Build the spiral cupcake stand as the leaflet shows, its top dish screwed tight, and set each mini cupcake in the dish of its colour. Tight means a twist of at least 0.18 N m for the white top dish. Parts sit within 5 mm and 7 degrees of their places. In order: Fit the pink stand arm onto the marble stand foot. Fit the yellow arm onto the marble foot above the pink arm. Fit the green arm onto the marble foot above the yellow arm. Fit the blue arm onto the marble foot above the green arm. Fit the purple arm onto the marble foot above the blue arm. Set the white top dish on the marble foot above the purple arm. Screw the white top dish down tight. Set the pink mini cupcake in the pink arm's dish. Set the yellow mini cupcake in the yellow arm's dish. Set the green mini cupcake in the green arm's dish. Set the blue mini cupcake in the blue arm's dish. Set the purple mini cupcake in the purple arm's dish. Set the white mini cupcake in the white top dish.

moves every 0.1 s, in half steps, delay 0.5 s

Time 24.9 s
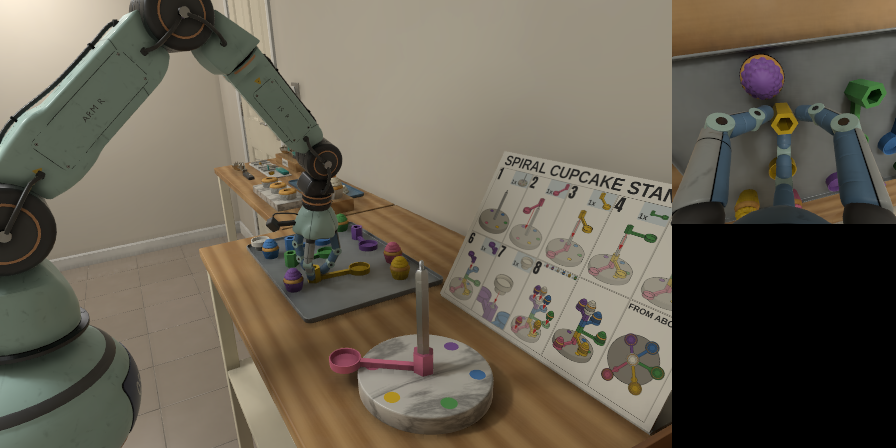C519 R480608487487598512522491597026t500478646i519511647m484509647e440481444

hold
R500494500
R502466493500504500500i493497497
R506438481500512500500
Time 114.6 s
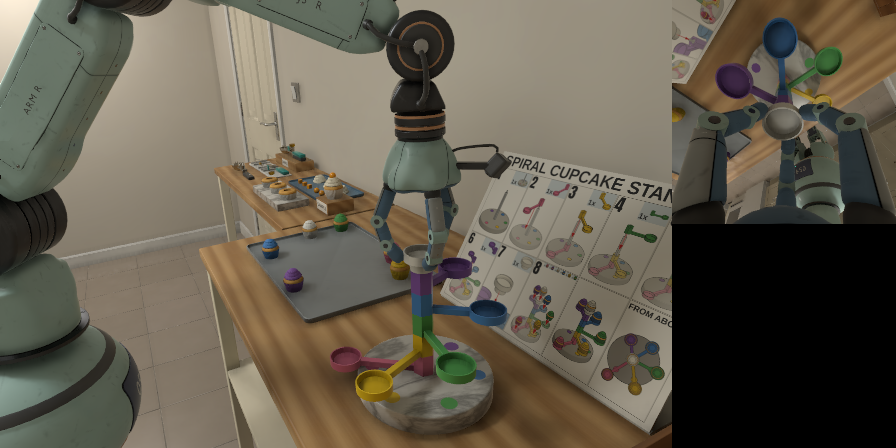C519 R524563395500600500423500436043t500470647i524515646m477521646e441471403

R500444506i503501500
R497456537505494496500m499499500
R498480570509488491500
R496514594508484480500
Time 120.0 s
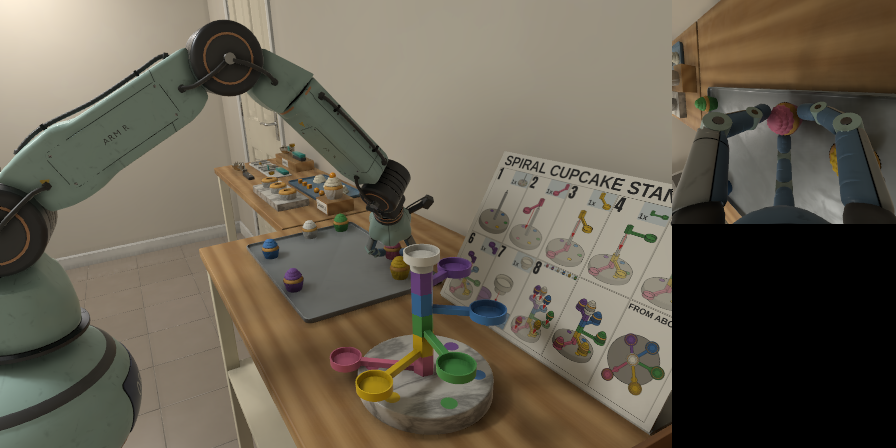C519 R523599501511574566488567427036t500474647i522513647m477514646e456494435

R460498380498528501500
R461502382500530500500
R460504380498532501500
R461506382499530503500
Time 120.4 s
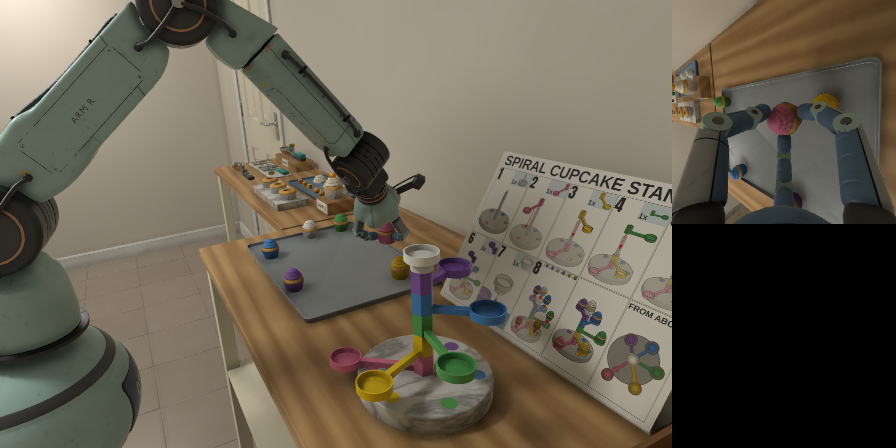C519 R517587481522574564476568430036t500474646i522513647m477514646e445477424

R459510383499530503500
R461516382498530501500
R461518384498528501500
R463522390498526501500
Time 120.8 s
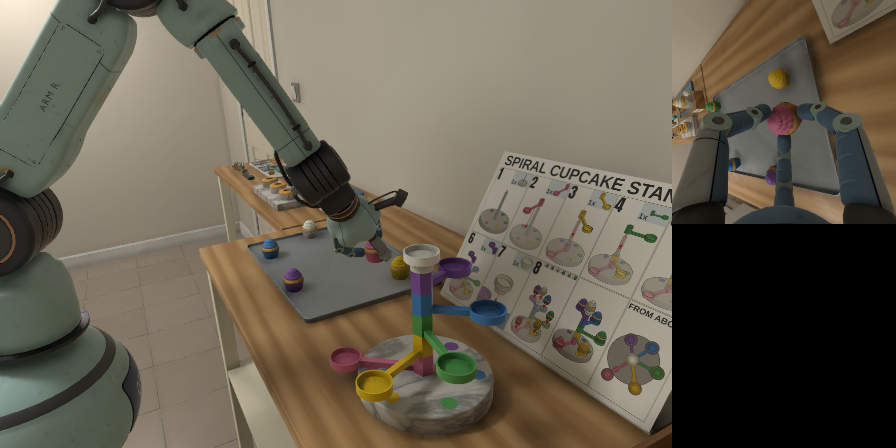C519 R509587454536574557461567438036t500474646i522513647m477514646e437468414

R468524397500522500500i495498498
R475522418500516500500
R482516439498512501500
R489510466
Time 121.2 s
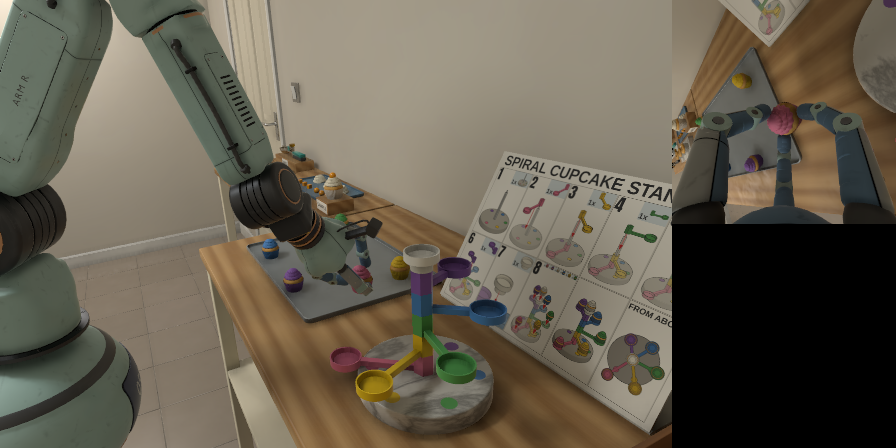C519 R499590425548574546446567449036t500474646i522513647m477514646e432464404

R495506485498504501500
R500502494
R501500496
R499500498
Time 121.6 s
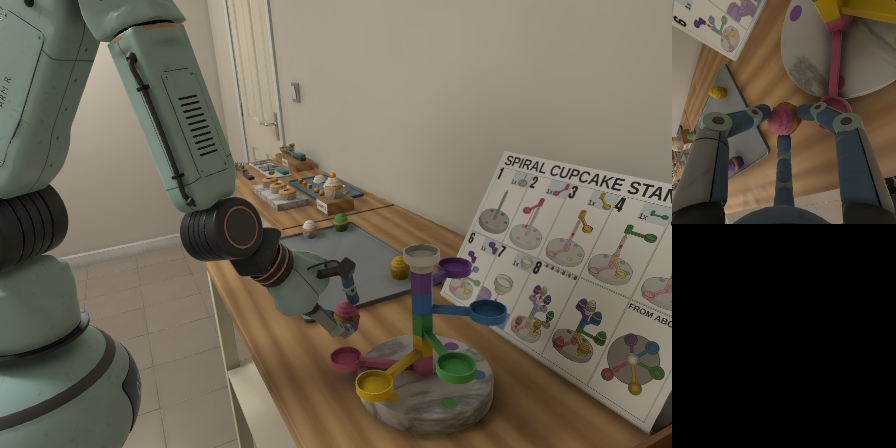C519 R494594409553574541441567455036t500474646i522513647m477513646e433465396

hold
hold
hold
hold
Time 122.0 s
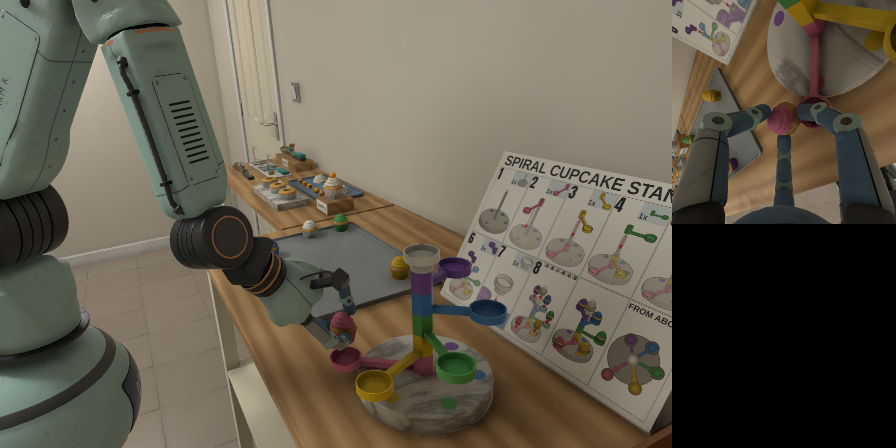C519 R494595407554574540440567456036t500474646i522513646m477513646e433465395

R500504481
R501508466
R501514470
R500520481
R500520494
R499516498
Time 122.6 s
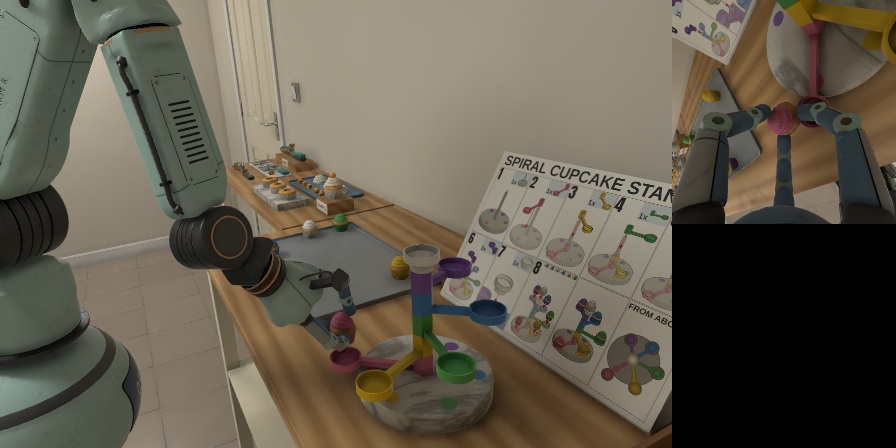C519 R493595404554574539440567456036t500474646i522513646m477513646e433466394

hold
R500502500
hold
hold
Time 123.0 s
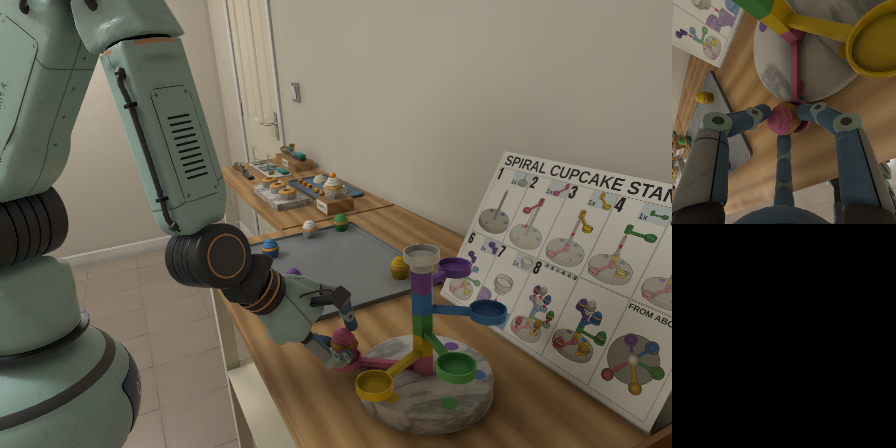C519 R494599401554574540440567456036t500475646i522513646m477513646e437469390

hold
hold
hold
R500500500503502501500i497498499m502499500
Rt500501500i499499500m501500500
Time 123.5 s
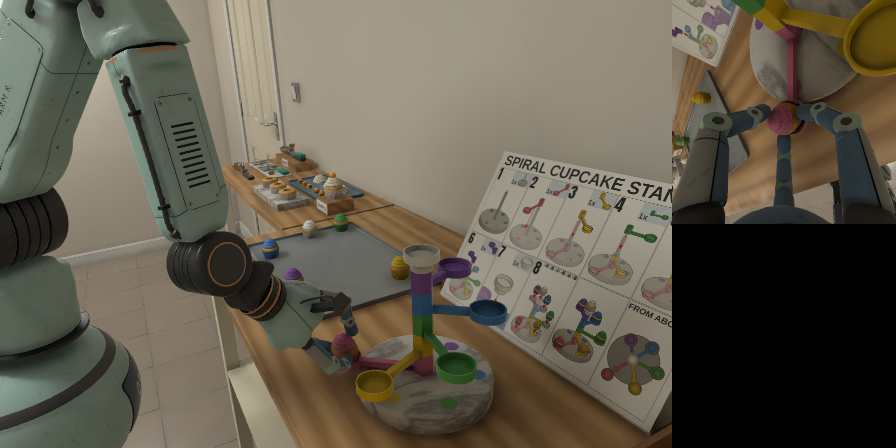C519 R494600401554574540440567456036t500475646i522513646m477513646e437469389

Rt500499500i501501500m499501500
R499496498497498499500t500496500i503502500m497501500
R497492497t500494500i505503500m496502500
R494488496t500486500i513507500m488507500
R489472493m491506500
R485454492m493504500
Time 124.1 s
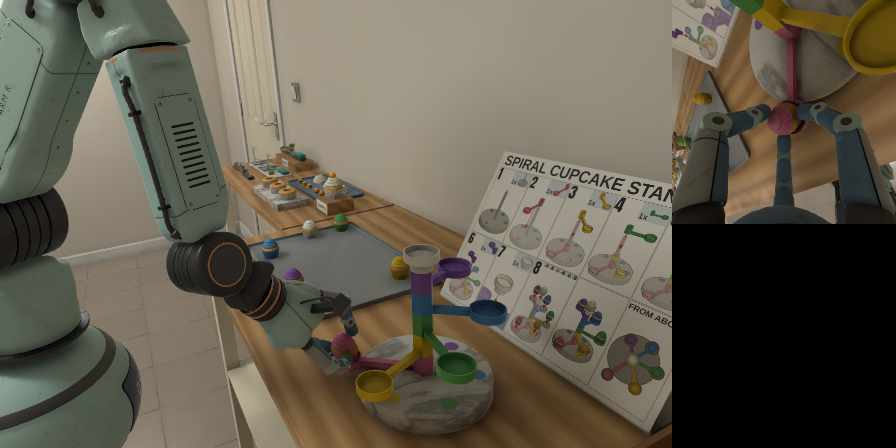C519 R494600401554574540439567457036t500474647i522513647m476514646e438469389

R493442517500498500500
R508442548501494502500
R524460578501492502500
R537478597500492500500
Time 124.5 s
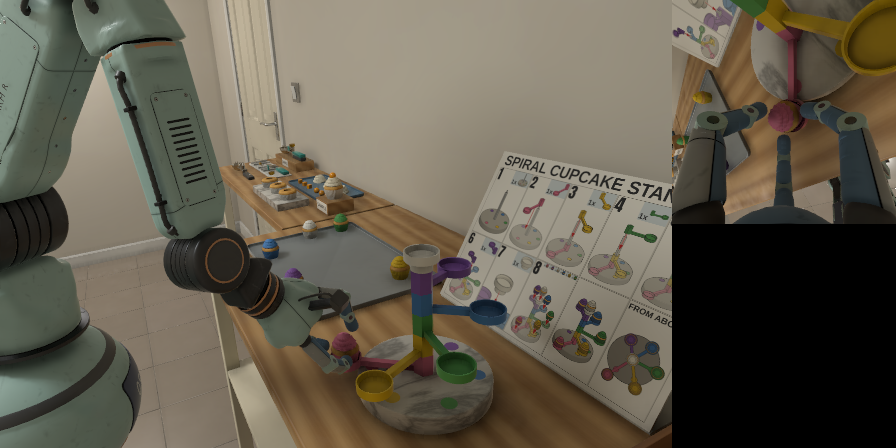C519 R493598400554574540440567456055t500464647i530518647m469518647e434467390

R541488604500490500500
R542490606502490499500
R542496608502490499500
R542504606500488500500
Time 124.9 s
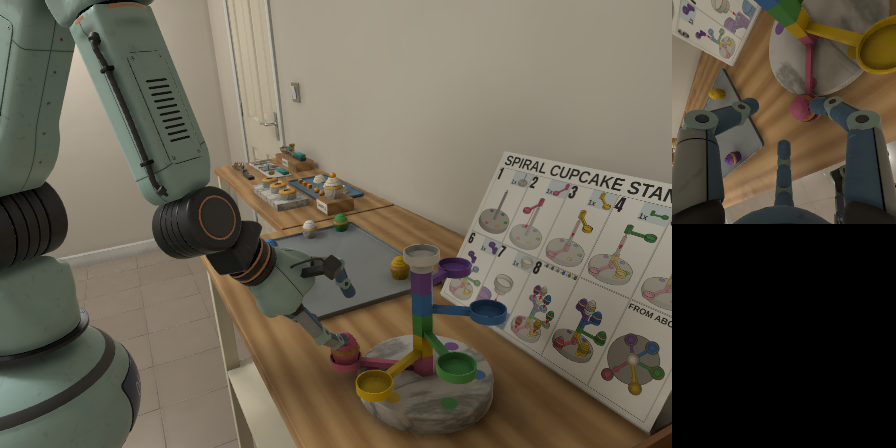C519 R493585407552575541441566454066t500459647i536521647m465520647e424460398

R542512606502488499500
R541518604502488499500
R541526604502490499500
R540530602502490499500
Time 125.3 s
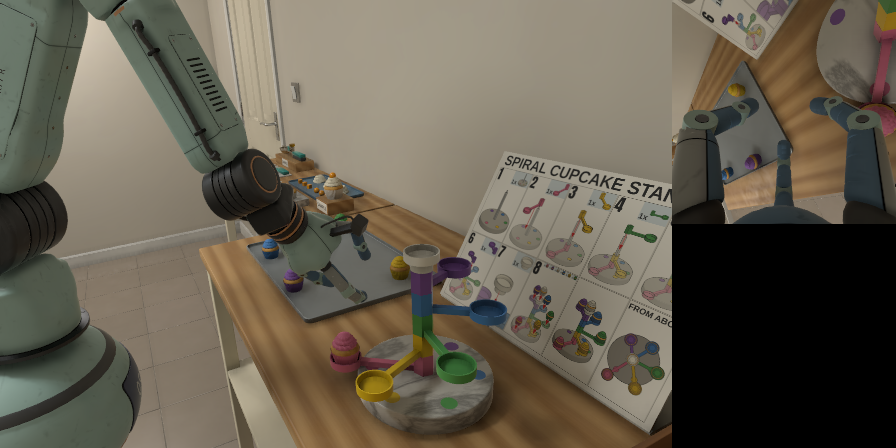C519 R502583430549575544444566450066t500459647i536521647m465520647e426461407

R540532596501490497500
R536532589501492497500
R527526569502496499500
R520518548502496499500
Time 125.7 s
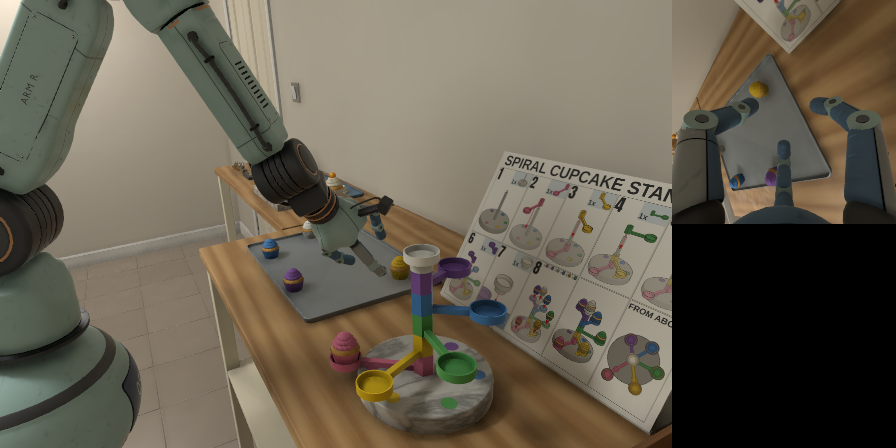C519 R511586454545575549449566445066t500459647i536521647m465520647e435467417

R513510527
R506504513
R504502505
hold
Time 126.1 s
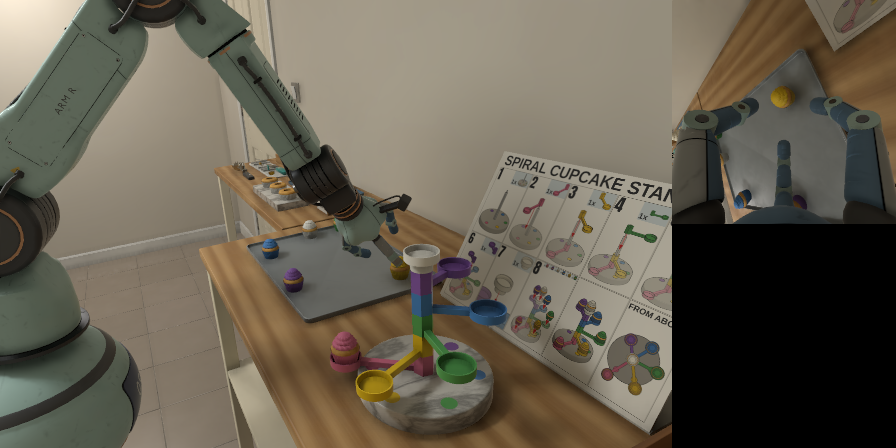C519 R518593475542574552453567443066t500459647i536521647m465520647e443476427

hold
R500500500
hold
hold
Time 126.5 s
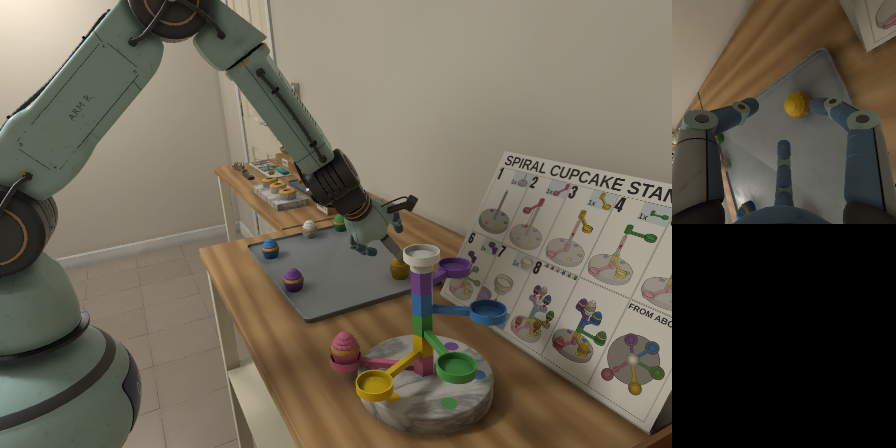C519 R521595480542574553454567442066t500459647i536521647m465520647e445478429

R509520501t500505500i495497500m504498500
R516538505
R517540507498500501500t500505500m504498500
R511534507t500505500i495497500m504497500
R506530504t500505500i495497500m504497500
R506526504t500505500i495497500m504498500
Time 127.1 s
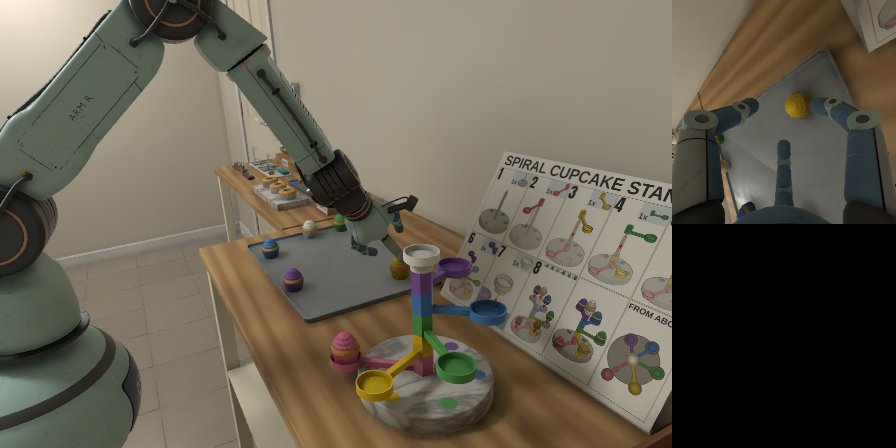C519 R521596480542574553454567442066t500459647i536521647m465520647e446480429

R503516503t500505500i495497500m504498500
Rt500505500i495497500m504498500
Rt500505500i495497500m504498500
Rt500505500i495497500m504498500
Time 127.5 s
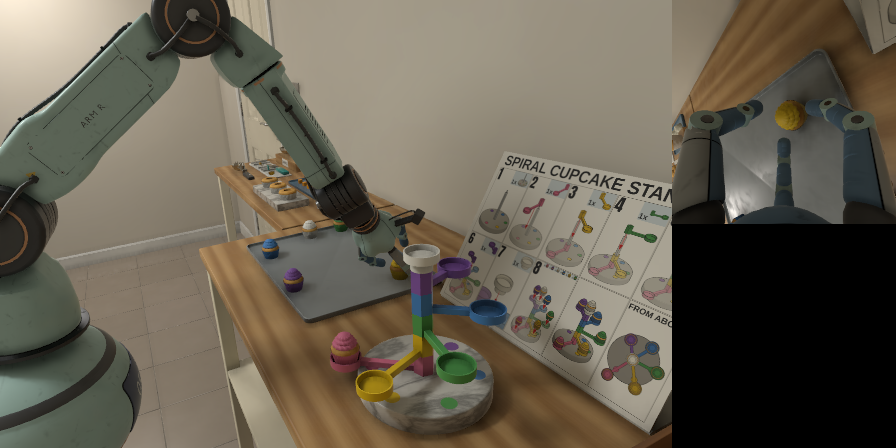C519 R524604482541575552453567442053t500466647i530517647m470517647e451486431

Rt500505500i499500500m501500500
Rt500503499i495497498m504498498
Rm505497498
hold
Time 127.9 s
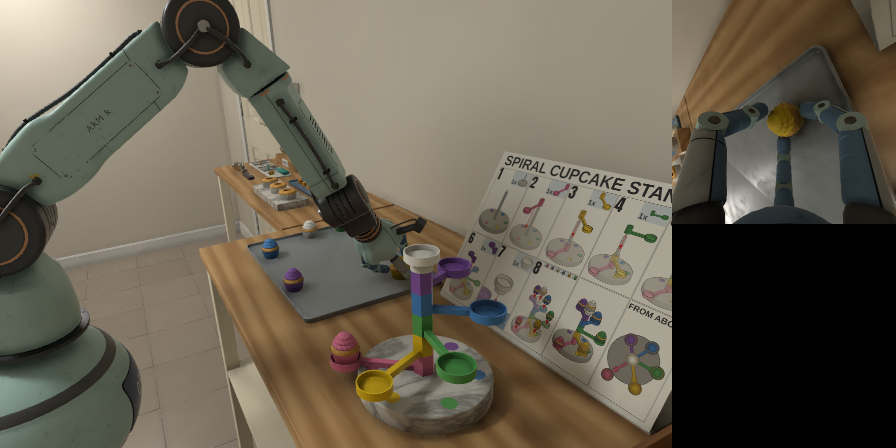C519 R524607482541575552453567442041t500472647i524514647m474515647e452488432

hold
R498468488
R492438471500502500500
R484434438500508500500
R474446410500514500500
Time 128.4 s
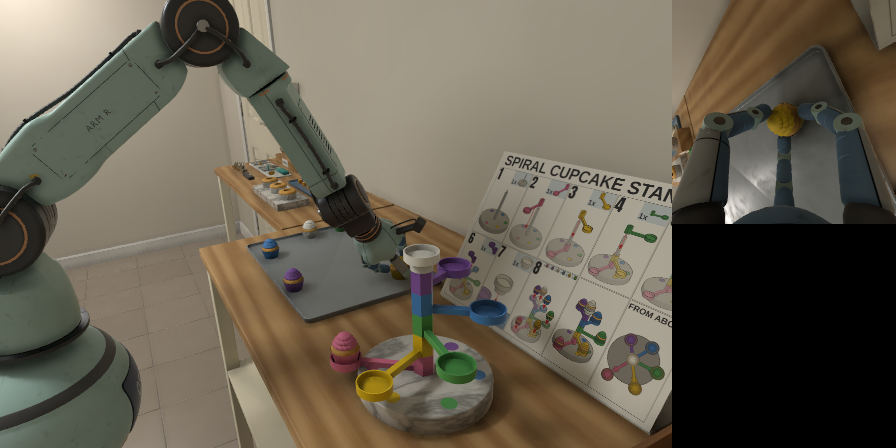C519 R524607482541575552453567442038t500474647i523513647m475514646e452487432

R470454392500516500500
R468462386500516500500
R468470384500518500500
R469476382500520500500
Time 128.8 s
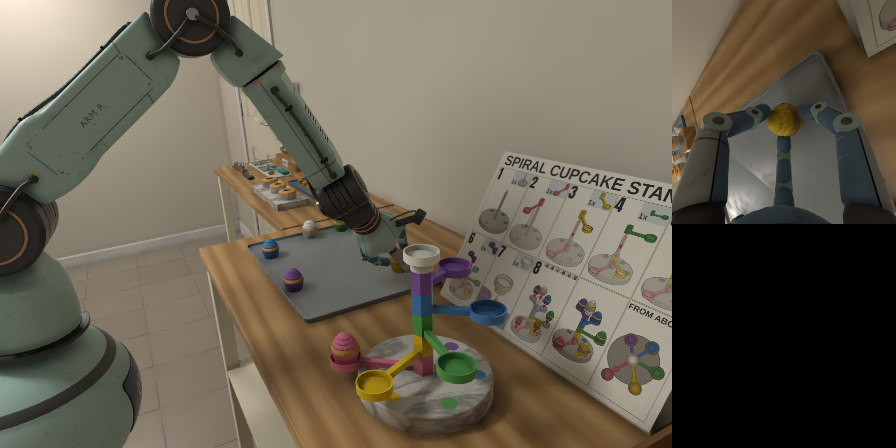C519 R523598478542574552453567443037t500474647i523513647m476514646e446479427

R468484380498520501500
R468494380499520503500
R469500382501522502500
R468500380500522500500
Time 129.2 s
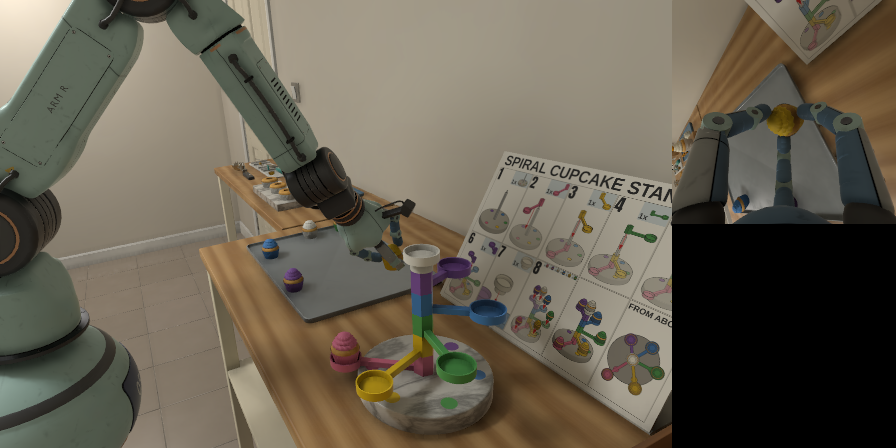C519 R516588450550574545445567450037t500474647i522513647m476514646e437468415

R468500380498520501500
R471500381498518501500
R472500385498518501500
R472502391498516501500
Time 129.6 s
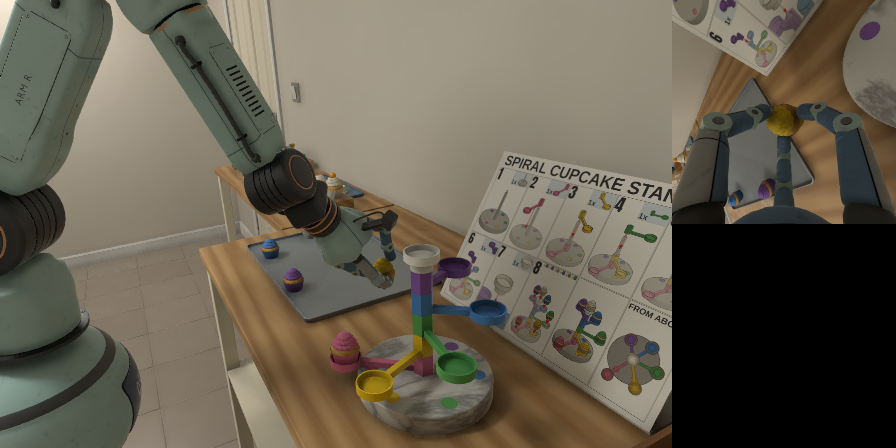C519 R510586427555574539439567458037t500474647i522513647m476514646e430463405

R477502413500512500500
R483502436500508500500
R492500463498504501500
R496500482498502501500
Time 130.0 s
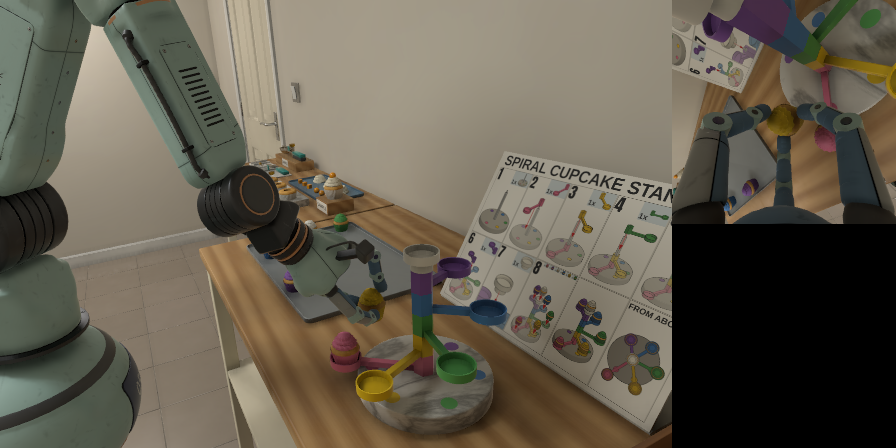C519 R504585401560574530433567467036t500474647i522513647m476514646e427462396

R500500494
R499500498
hold
hold
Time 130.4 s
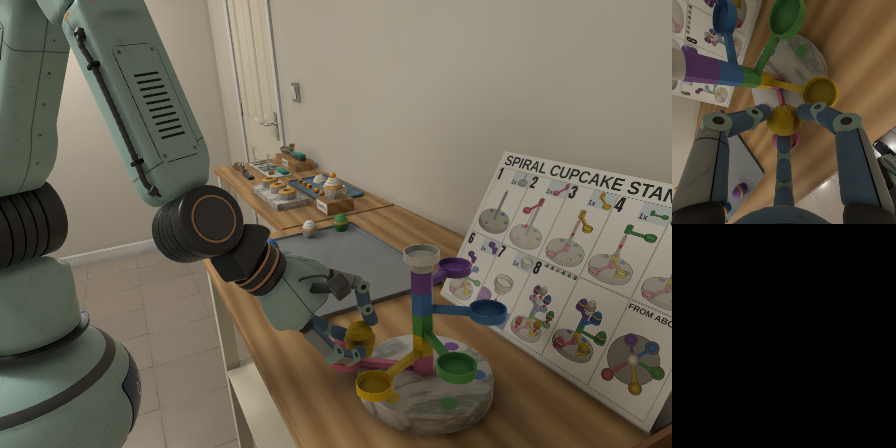C519 R499586383562574525431567473036t500474647i522513647m476514646e425462389

hold
hold
hold
R511504484
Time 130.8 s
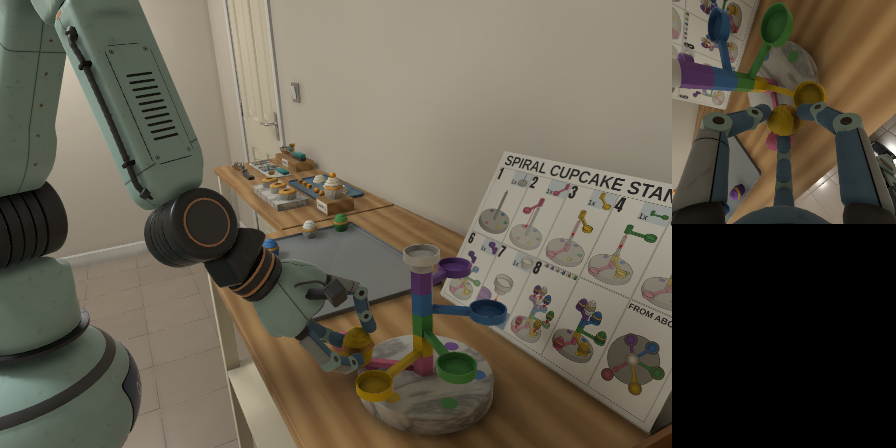C519 R499586382562574525431567473036t500475647i522513647m476514646e425462389

R521510468t500503499m502498500
R521518468
R514522479
R507522489
R501516497
R500510500500502500500
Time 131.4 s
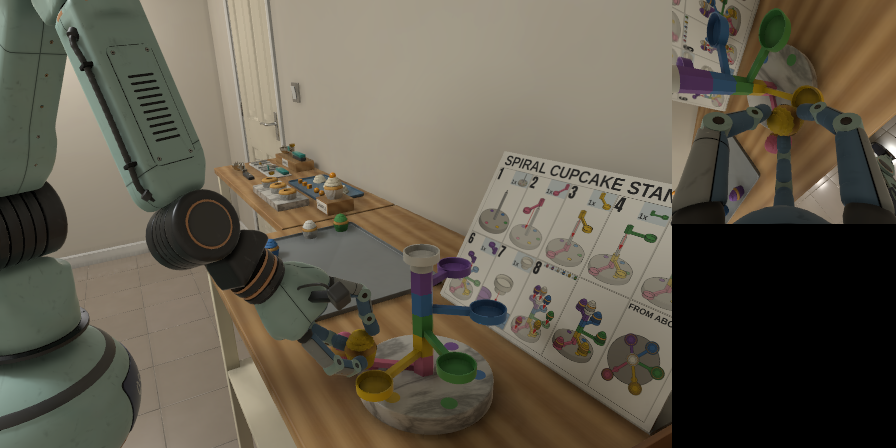C519 R501587378562574525431567473036t500475647i522513647m476513646e427463387

Ri497498499m503498499
R500500500
hold
hold
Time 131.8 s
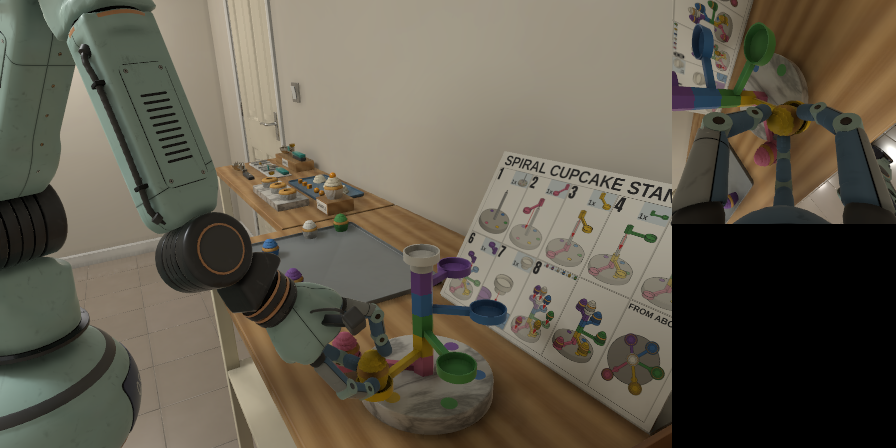C519 R503591375562574525431567473036t500475646i522513647m476513647e431467384

Rt500502499i498498499m503499499
R500500500503502501500t500501500i499499500m501500500
R500498500t500499500i501501500m499501500
R497496499497498499500t500496500i503502500m497501500
R497494499t500495500i504503500m495502500
R495488497t500486500i513507500m488507500
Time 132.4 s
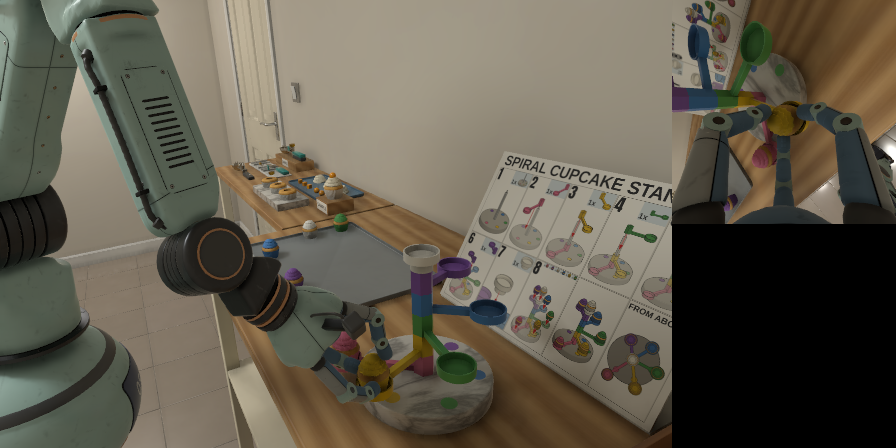C519 R503592375562575524430567473036t500475646i522513647m476513647e432467384

R485466494i511506500m491506500
R477448499t500491500
R477450533499494503500
R484462573499488504500
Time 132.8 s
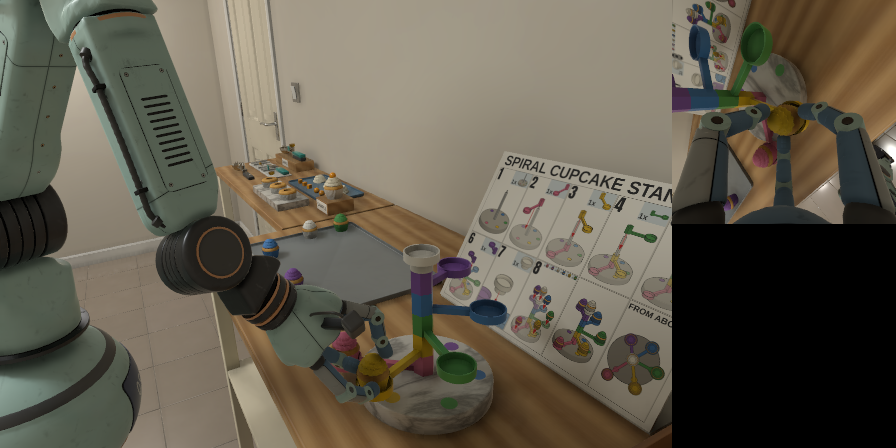C519 R503591375562574524431567473042t500471646i524514647m473515647e431466384

R492486604497486505500
R498504621497482503500
R499512623497480503500
R498512621497480505500
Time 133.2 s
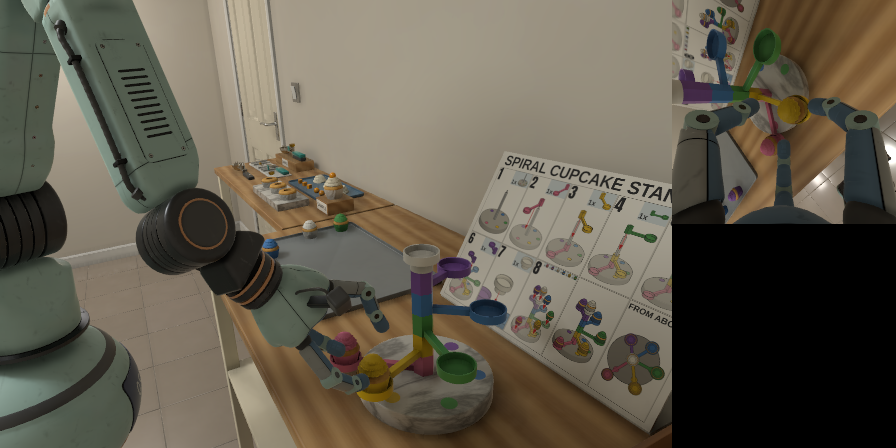C519 R499582377561575525431566471065t500459647i535520647m465520647e422460389

R499510623499480504500
R499510625499478504500
R499512625499478503500
R499512625499476503500
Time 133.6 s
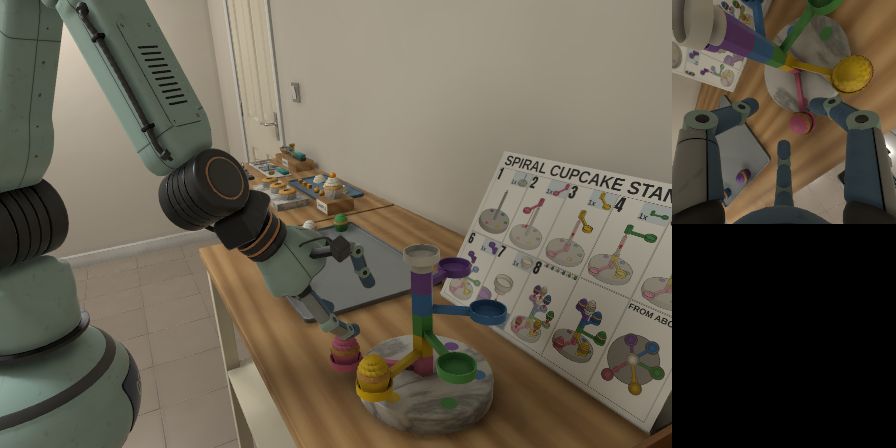C519 R498581402556577530433563461066t500459647i535520647m464520647e419458399

R499512623501476504500
R498510621501476502500
R499510623501476502500
R501510622503476501500
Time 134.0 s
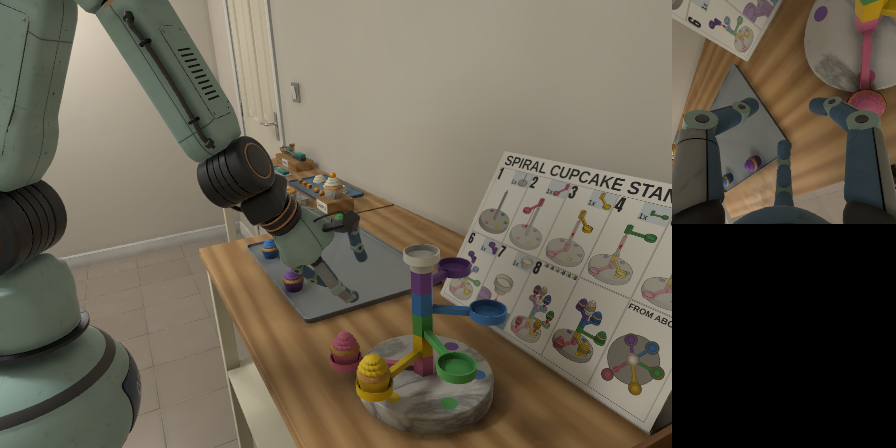C519 R497583430548580537438560450066t500459647i535520647m464520647e421459408

R501512624504476501500
R501512624504476501500
R501510622504476501500
R501510622504476499500
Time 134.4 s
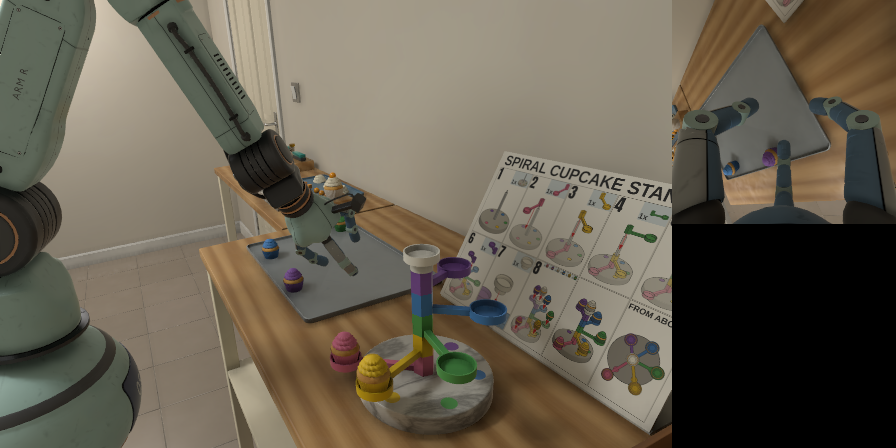C519 R496586457539581544447559439066t500459647i535520647m464520647e425462418

R501510622504476499500
R501510622504476499500
R501510624506478498500
R501510624506480498500
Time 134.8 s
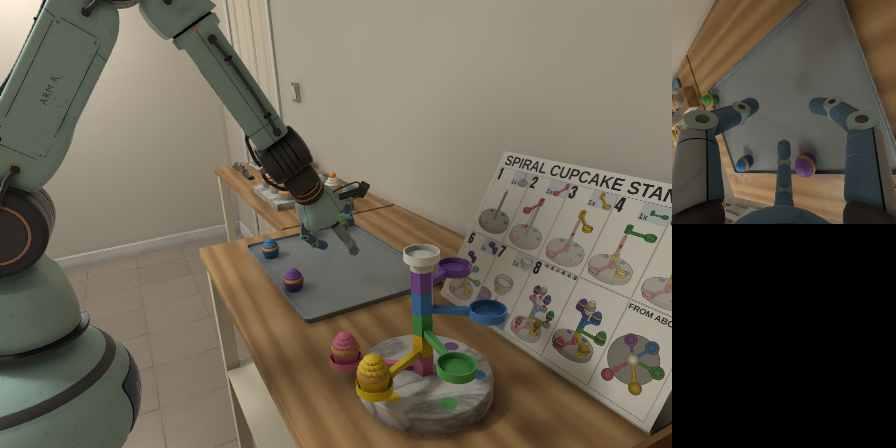C519 R496589485530580552458560431066t500459647i535520647m464520647e431467429

R501510624506480498500
R503510623508480497500
R504512619508484497500
R503510611506486498500
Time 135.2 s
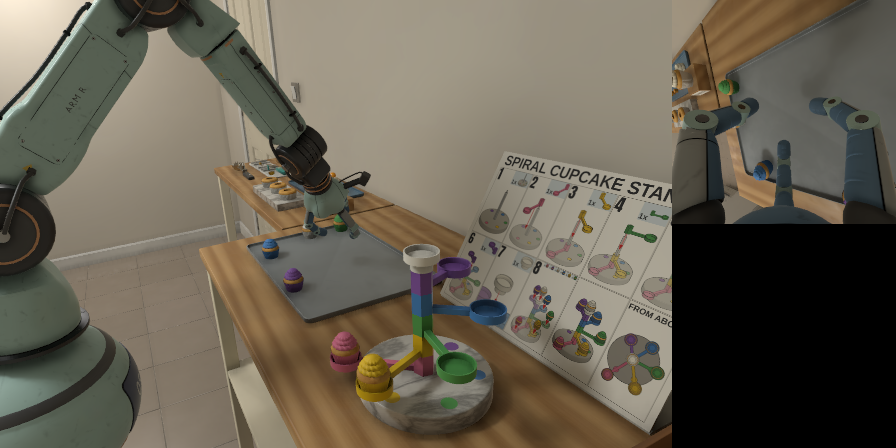C519 R495591516520579559473562426066t500459647i535520647m464520647e435476441

R502508588506488498500
R502506565504492499500
R504502537504496499500
R503500516
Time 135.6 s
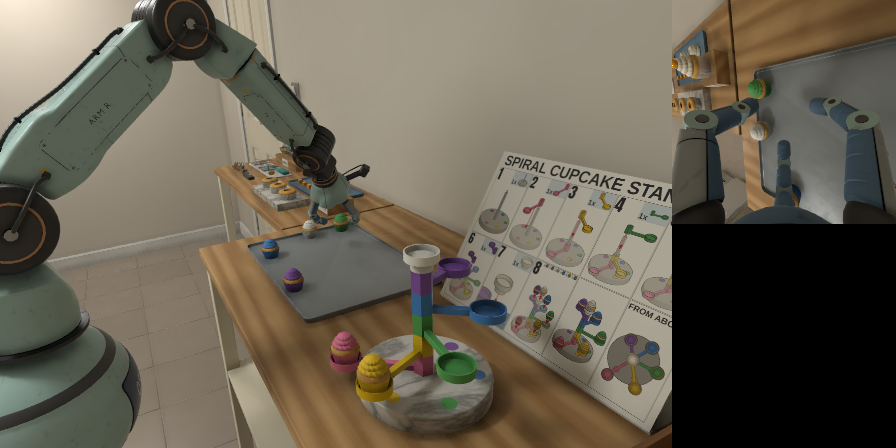C519 R494594540513576563483565426066t500459647i535520647m464520647e438488454

R502500506
hold
hold
R502500499
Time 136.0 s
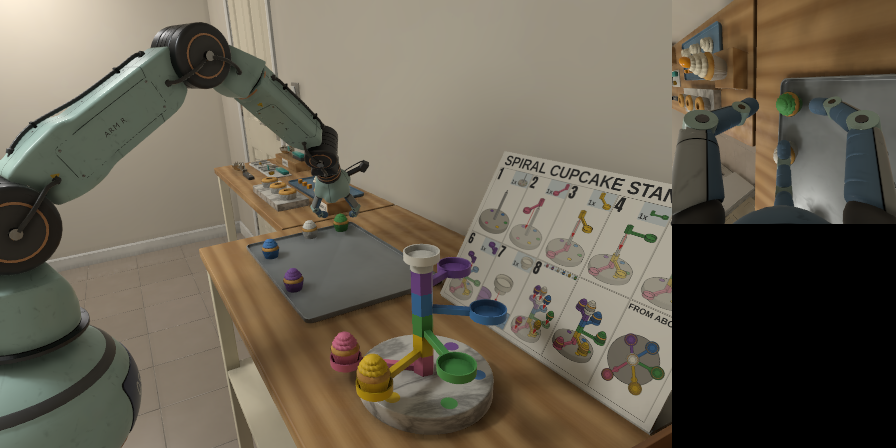C519 R494595555510575566488566426066t500459647i535520647m464520647e440497462

hold
hold
R501520510t500505500i495497500m505497500
R501538521
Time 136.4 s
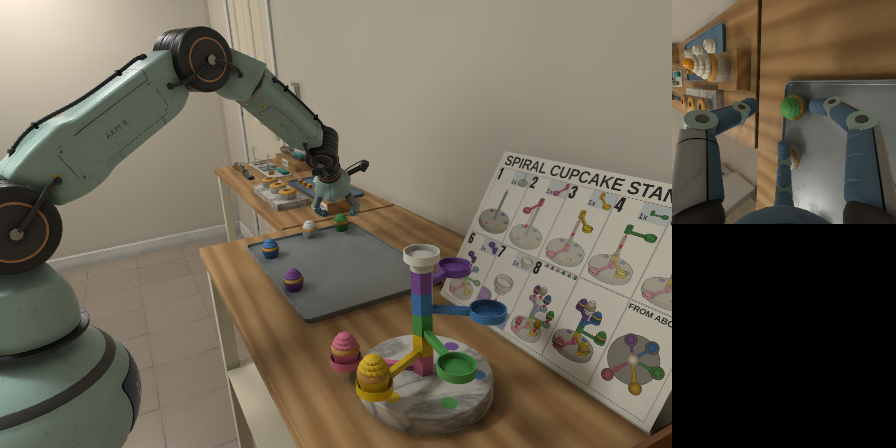C519 R494595556510574566488567427066t500459647i535520647m464520647e440497462

R501540523t500505500m505497500
R503532516499500498500t500505500i495497500m505497500
R501530510t500505500i495497500m505497500
R501528508t500505500i495497500m505497500
R500518506t500505500i495497500m505497500
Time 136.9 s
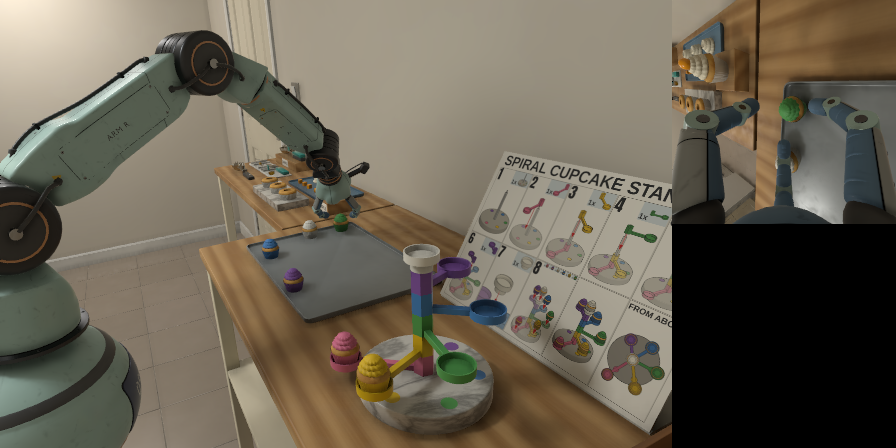C519 R494599558510574566488567427059t500463647i532519647m467519647e441501464

Rt500505500i495497500m506497500
R500500500t500505500i495497500m505497500
Rt500505500i495497500m506497500
Rt500502499i497498498m504498498
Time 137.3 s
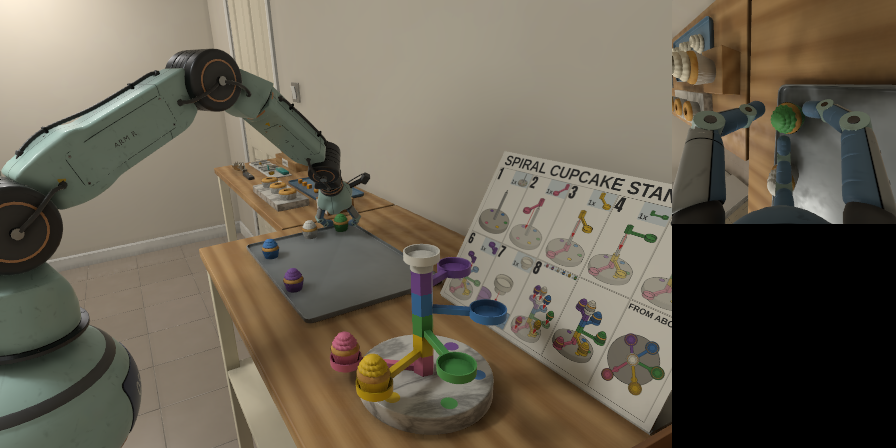C519 R495606561510574566489567426046t500469647i527516647m473516647e442507467

Rt500503498i495497497m506497497
hold
Ri495498498m505497498
Rm504497498
hold
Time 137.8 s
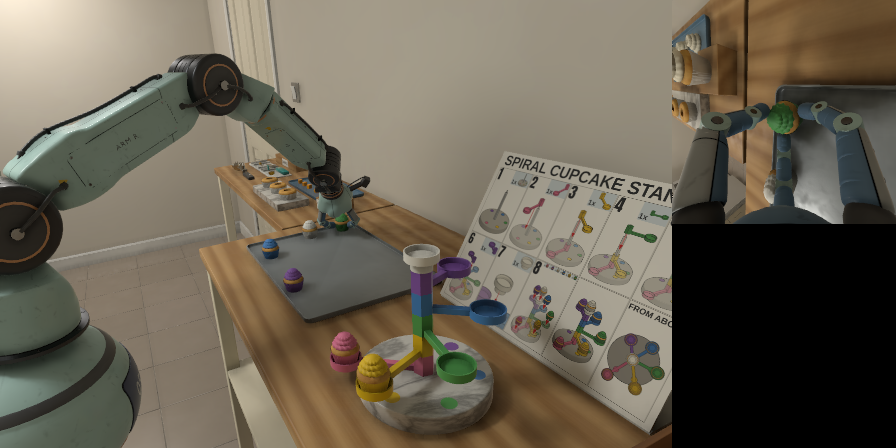C519 R495607561510574566489567426037t500473647i523513648m477513648e442507467

hold
R494464496
R485428492500504500500
R466406482500510500500
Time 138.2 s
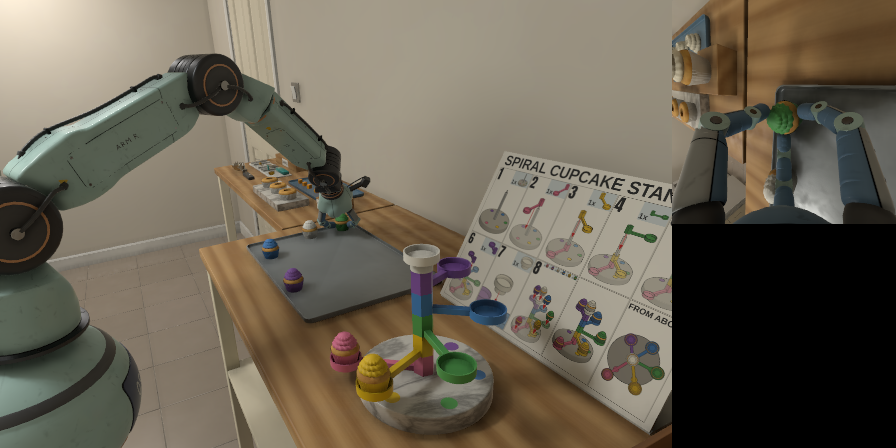C519 R495607561510574566489567426037t500473646i523513646m478513647e442508467

R451406468500514500500
R453414442500516500500
R463432415499518503500
R484458394499520503500
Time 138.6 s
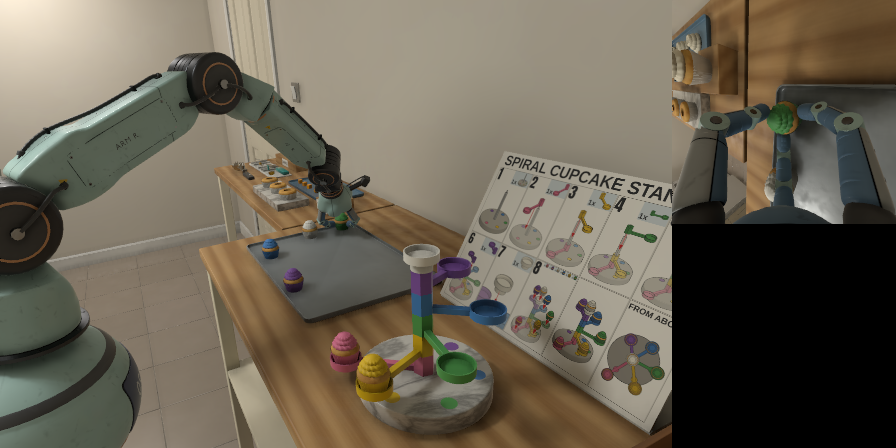C519 R494602561511574566489567427036t500473646i523513646m478512647e440501465

R500478380500520500500
R511494374498522501500
R515502375498522501500
R517504374498524501500
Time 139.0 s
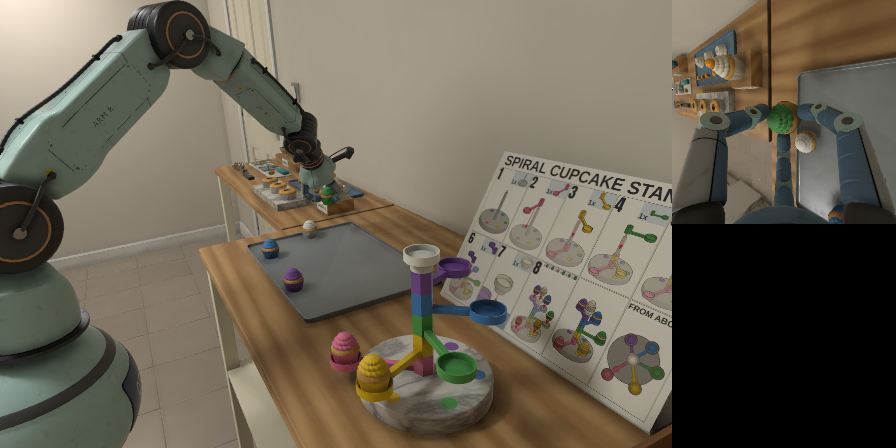C519 R485582551518574565481567429036t500473646i523513646m478512646e429480455

R518504376498524501500
R518504378498524501500
R518504378498524501500
R518502378497524499500i496498499m505499499
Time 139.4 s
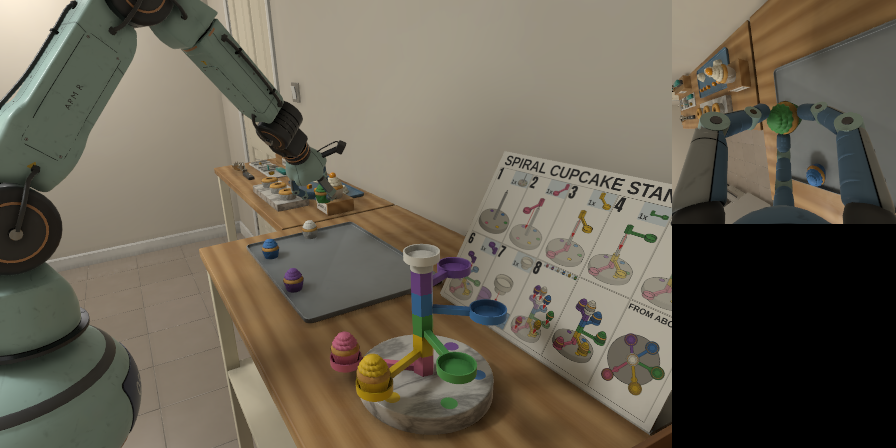C519 R486577526528574561469567433036t500473646i522513646m478512646e424468441

R518502376499526498500
R518502378500526500500
R519500380498526501500
R519500380498526501500
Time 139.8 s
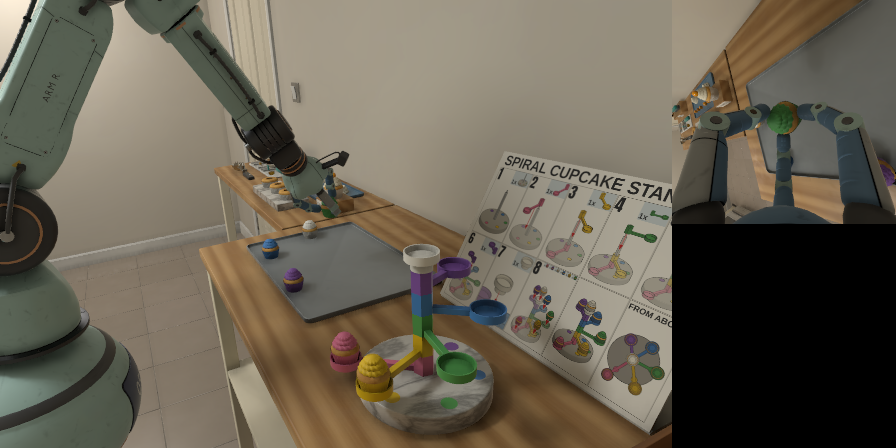C519 R490578498538574555458567439036t500473646i522513646m478512646e421462429

R518500378498526501500
R518500378498526501500
R520500377498526501500
R520502377498526501500
